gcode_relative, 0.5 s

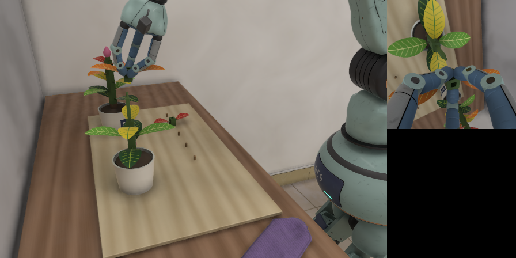R 567 16 308, 37 -2 -93, 81 -49 33, 13, tips 0 -6 147, 7 7 147, -23 15 147. Base. Camera 496 677 499, -9 -89 -45, -100 10 0

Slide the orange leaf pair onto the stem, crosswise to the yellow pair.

G91 G1 X4.4 Y12.4 Z-19.4 A-0.1 B2.4 C2.6 S0.0
